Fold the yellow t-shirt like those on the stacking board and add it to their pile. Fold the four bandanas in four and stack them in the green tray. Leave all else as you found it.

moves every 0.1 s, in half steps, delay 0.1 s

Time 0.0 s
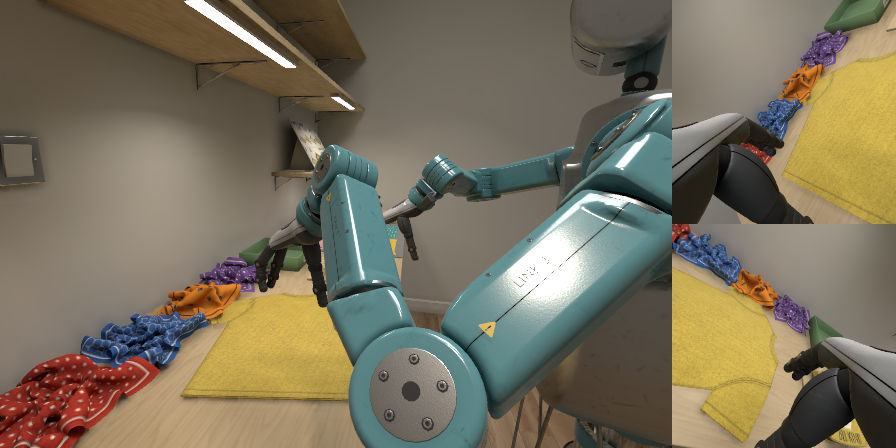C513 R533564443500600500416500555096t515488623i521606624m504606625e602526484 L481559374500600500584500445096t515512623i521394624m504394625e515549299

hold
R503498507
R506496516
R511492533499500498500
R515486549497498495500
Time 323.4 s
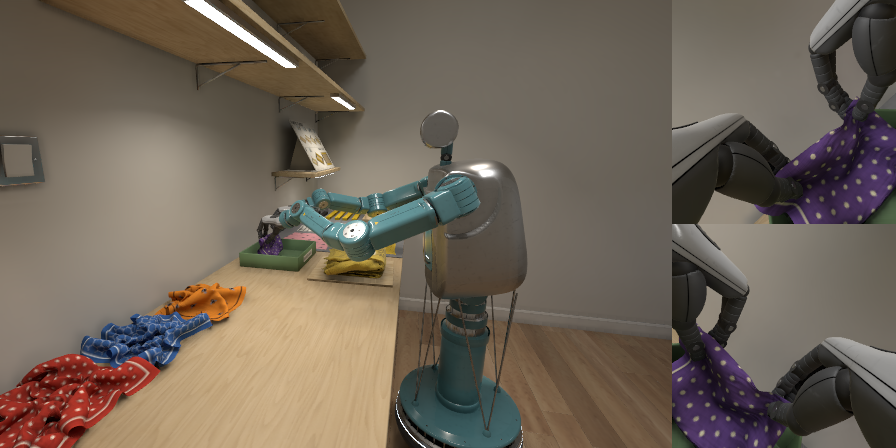C513 R438585579457590488410457502001t515542623i520556625m504559625e543564620 L432588553465590527584543466000t515462626i520447626m505448626e514566475

R526522496499500487500e505502512 L522518495497500487500
R526524496497500487500e505500512 L522520495497500487500
R526522496497500485500 L524520495497500485500
R526522496497500485500 L522518495497500485500
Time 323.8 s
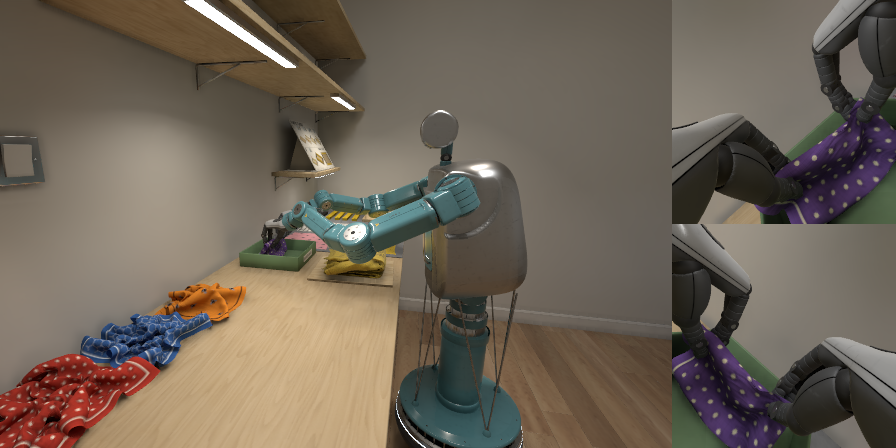C513 R443589579464593487407464503001t515542623i520556625m504559625e545565622 L436592552472593525587536466000t515462626i520447626m505448626e514567474

R526524496497500485500 L522520495497500485500
R524524493495500485500 L522520495495500485500
R524522493496500483500 L522518495495500485500
R524522495498500483500 L522518495497500485500
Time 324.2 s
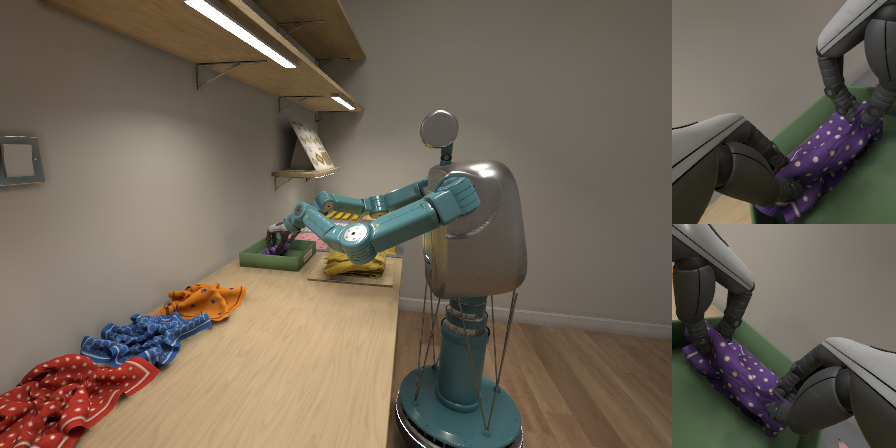C513 R450595577476596485403476504001t515542623i520556625m504559625e546566623 L442596551483596523591524465000t515462626i520447626m505448626e515567473

R524522495497500485500 L524520495497500485500
R526524496497500485500 L524520495496500483500
R526522496496500483500 L524518495496500483500
R522520495497500485500 L522516495497500485500
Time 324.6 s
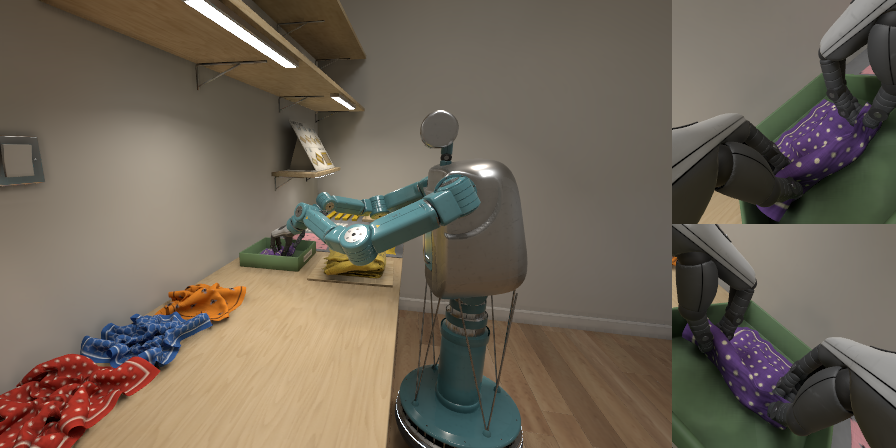C513 R455600576487598483401487504001t515542623i520556625m504559625e546567623 L447600550495598521593512465000t515462626i520447626m505448626e515568472

R518516494497500487500 L519516496497500487500
R514512495498500489500 L515512497498500489500
R511508498 L509508498
R504504499499500498500 L504504499
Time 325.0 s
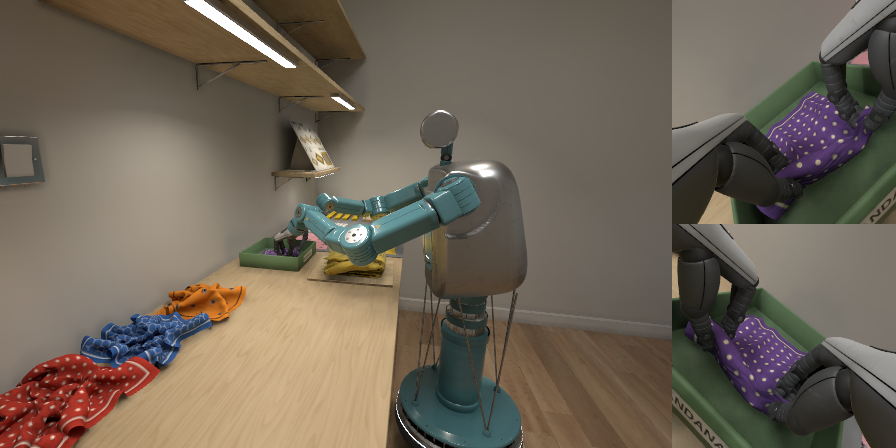C513 R459603575495598481400496505001t515542623i520556625m504559625e546568623 L451603549503598519593504465000t515462626i520447626m505448626e515568473

L502502499499500498500
L500500500
L500500500500500500500
L500500500
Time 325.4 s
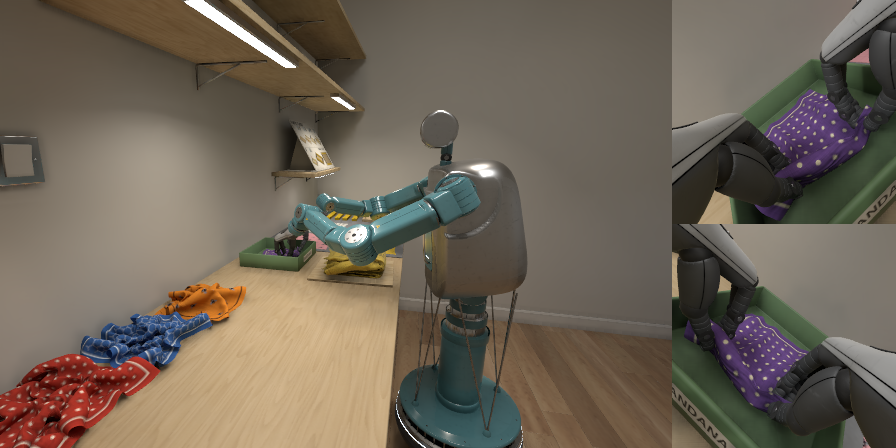C513 R459603575496598481400497505001t515542623i520556625m504559625e547568623 L452603549504598519594503465000t515462626i520447626m505448626e515568473

hold
Rt501507498i500493498 Lt502483494i500512496m500504497
Rt501506498i500494498m500498499 Lt501490497i501506498m500501499
L502500500t500499498i501498499m500496499
Rt500505498i500495498 Lt500501499i500496499m500495500
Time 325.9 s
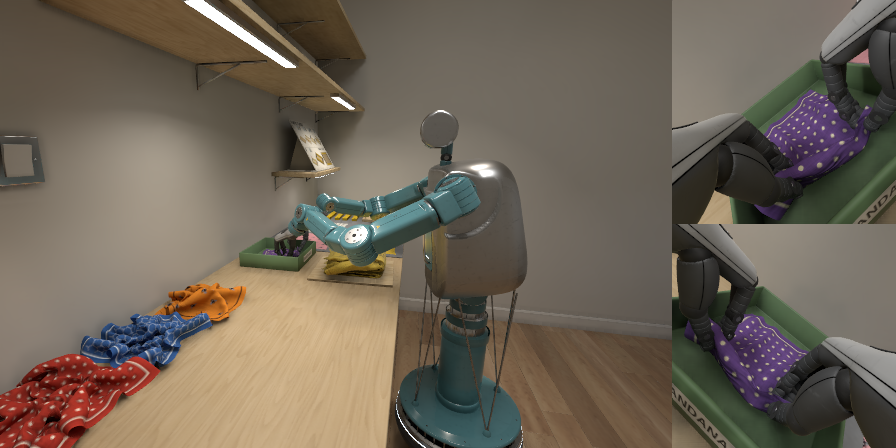C513 R459603575496598481400497505001t516541623i521556625m504558625e547568623 L452603549503598519594504465000t515462626i521448626m504448625e515569472

Rt500504499 Li500494499
Ri500496499 Lt500501499i500495499m499497500
Rm500499500 Lt500501500i500498500m500499500
Rt500503499
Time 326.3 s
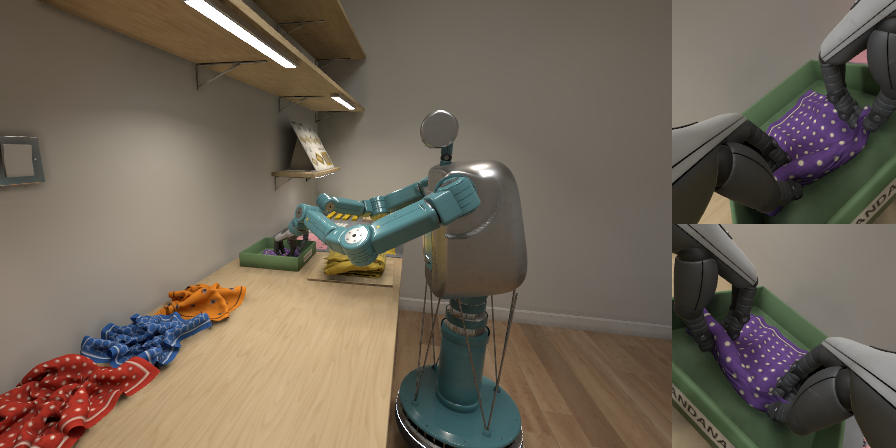C513 R459603575496598481400497505001t516541623i521556625m504558625e547568623 L452603549503598519594504465005t515463624i521443625m504443625e515569472

R502498500i500497499 Lt500503500i500499500m500498500
Rt500499500i500499499m500499500 L500498500
R500498500t500493501i500504500m500502500 L502496499t500504500i500496500m500496500
R500498500t500492501i500505500m500503500
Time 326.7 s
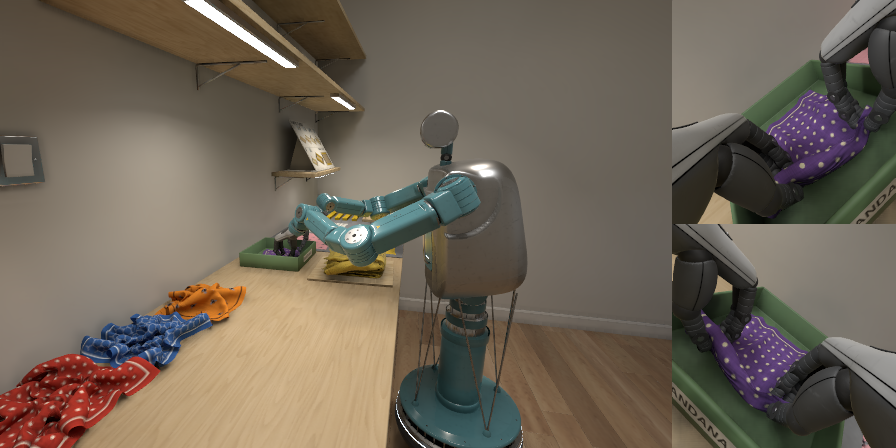C513 R460603575496598481400497505002t515540623i521556625m504558625e547568623 L452603549503598519594503465009t515465624i521441625m504441625e515569472

R500496500t500491501i500507501m500504500 L502496500t500505500i500495500m500495500
R500494500m500504500 L502496500
R500494500t500495500i500504500m500504500 L502494500t500505500i500495500m500495500
R500494500t500496500i500504500m500504500 L500494498
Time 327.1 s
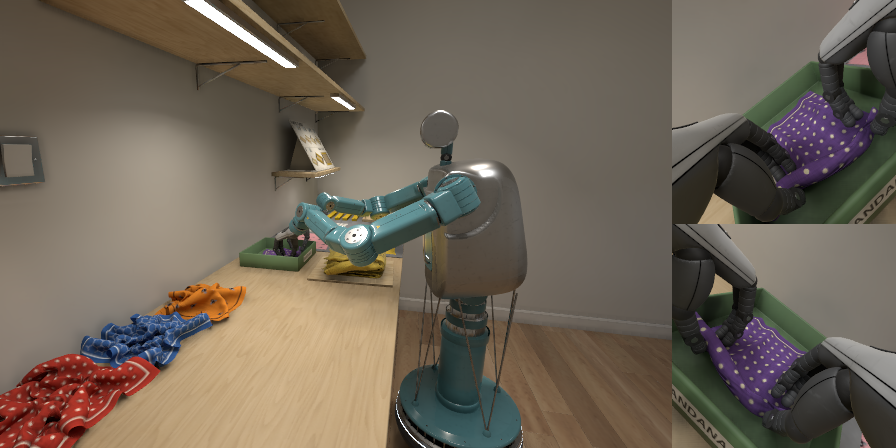C513 R460602575496598481400497505017t515531625i521562626m504563625e547568623 L452602549503598519594504465019t515470624i521436625m504436625e515569472

R502492500i500503500 L502492499e495492495
R504490499 L506490499
R507488497 L511486498
R509482498 L515480499
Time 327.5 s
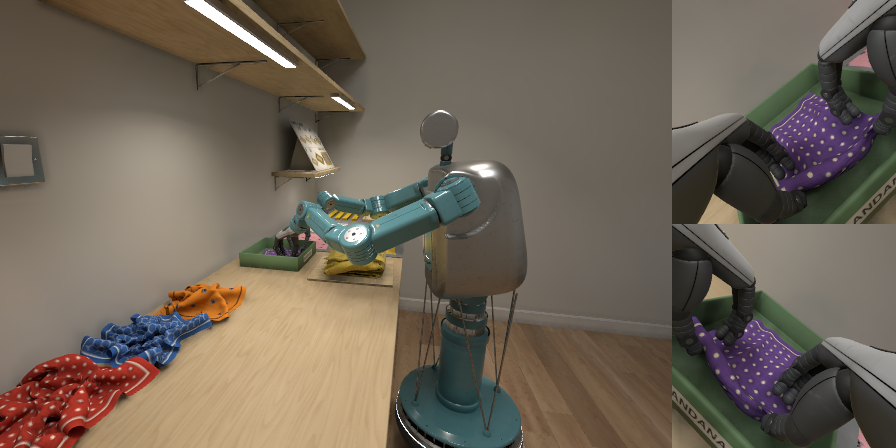C513 R460601575496598481400497505023t515528624i521566625m504566625e546567624 L453601549503598519594503465025t515473624i521433625m504433625e515568471

R508474500t500496500i500504500m500504500 L515474495t501504500i500497500m500497500
R508466500503500497500 L514466493499500498500
R510460502503500495500 L512460493497500495500
R507458504501498494500 L512458493495500495500t500501500
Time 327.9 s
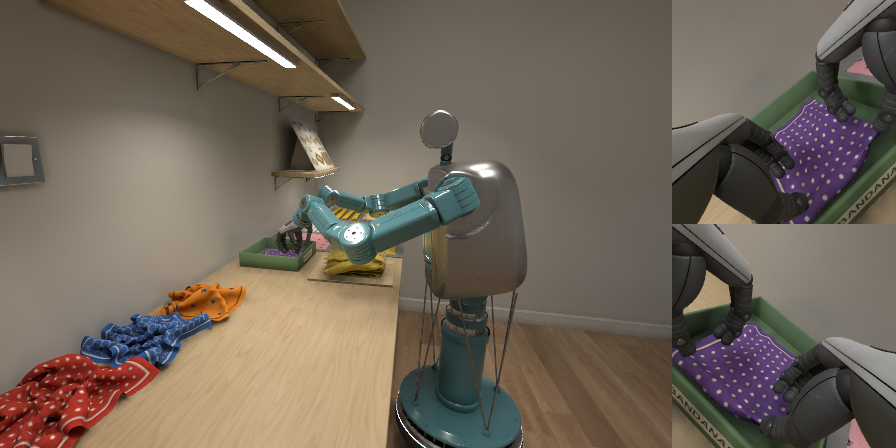C513 R462594575497598482400498505029t515525624i521569625m504569625e546565625 L456594548504598518594503465030t515476624i521431625m504431625e514566469

R509460506501498494500 L510460492495500495500
R507458506501500494500 L508460492495500495500
R507458506503500495500e489468504 L506458491495500495500
R506458508503500495500 L504456493497500495500
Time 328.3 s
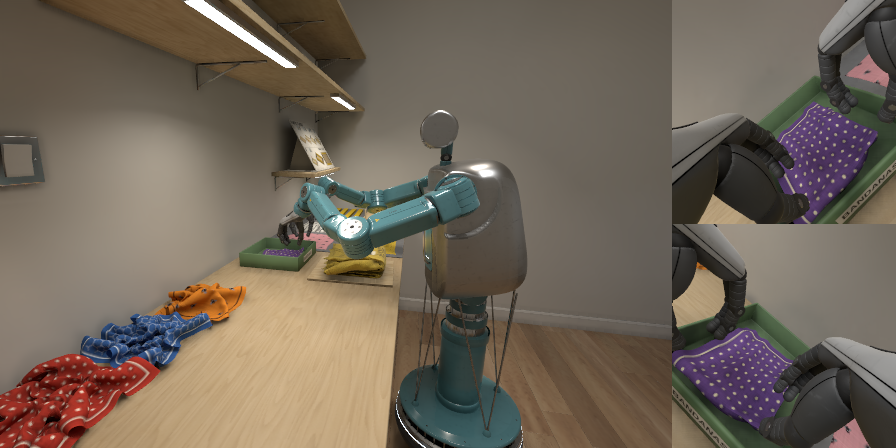C513 R464586576501598483400502504031t515524624i521570626m504570625e544561625 L458586546508599515594498465031t515476624i521430625m504430625e512562469

R508462508501500494500 L502460492497500495500
R506466508501500494500 L499468494497500495500
R503472507501500496500 L497474495497500497500
R503480503501500496500 L497482495
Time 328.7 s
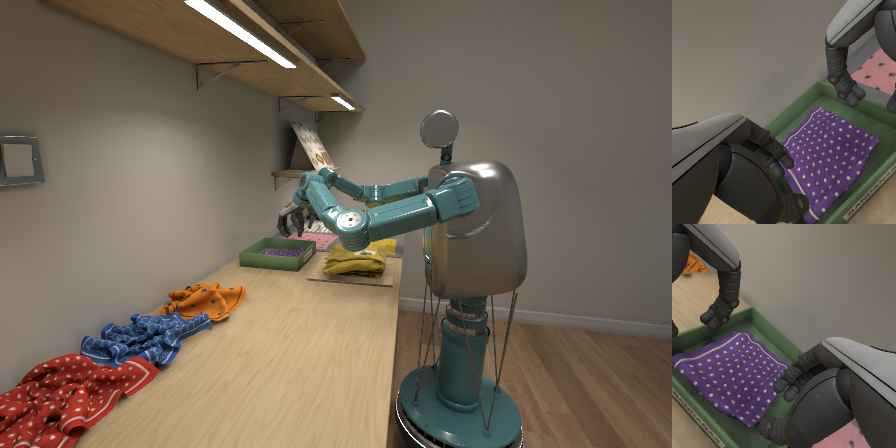C513 R465578578505599484400506504031t515524624i521570626m504570625e542555626 L459578544511599513594494465031t515476624i521430625m504430625e511557470

R501488502 L497488495
hold
hold
hold
R505500505502500500500t500495500i500505500m500505500 L501500494498500500500t500506500i500494500m500494500
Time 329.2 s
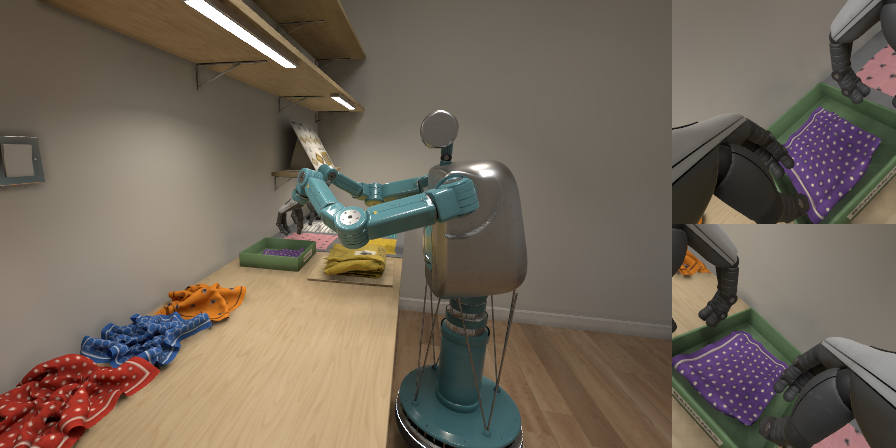C513 R466576578506599485400507504031t515524624i521570626m504570625e542553626 L458576544511599512593494465031t515476624i521430625m504430625e510555470

R509498513504500499500t500492500i500508500m500507500 L504498484496500501500t500507500i500493500m500492500
R515498522506500499500 L506496475493500503500
R520496527508500500500 L508496467491500502500i500497500m500497500
R524498530510502500500i500501500 L509498463489500502500
